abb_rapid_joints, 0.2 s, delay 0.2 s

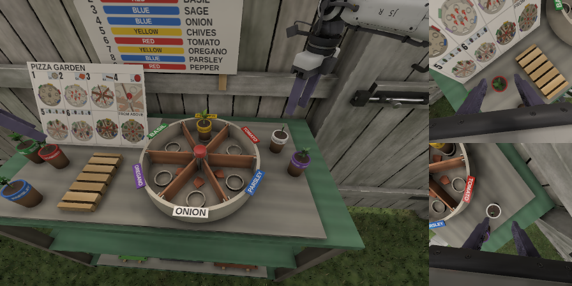R joints 110 33 -114 58 -69 88 -11, 593 -308 203, 0 0 -100, 52 -85 0, 56. L joints 108 60 -114 56 -63 74 -47, 582 495 171, 27 -22 -94, -62 -78 0, 69. Torso joints 373. Base. Head -5 46. Camera 150 -7 523, 69 -6 -72, -9 -100 0
T_ROB_R: MoveAbsJ [110.1,33.5,-114.1,57.8,-69.1,88.4,-10.8], vmax, fine, tool0;
T_ROB_R: g_MoveTo 56.3;
T_ROB_L: MoveAbsJ [107.6,59.8,-114.2,55.7,-62.8,73.5,-47.0], vmax, fine, tool0;
T_ROB_L: g_MoveTo 68.7;
Set_torso [372.8];
Set_base [0.0,0.0,0.0];
Set_head [-5.1,46.0];

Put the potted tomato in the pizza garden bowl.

T_ROB_R: MoveAbsJ [110.1,33.4,-114.1,57.7,-69.1,88.4,-10.8], vmax, fine, tool0;
T_ROB_L: MoveAbsJ [105.6,59.6,-113.9,53.4,-62.4,73.0,-49.7], vmax, fine, tool0;
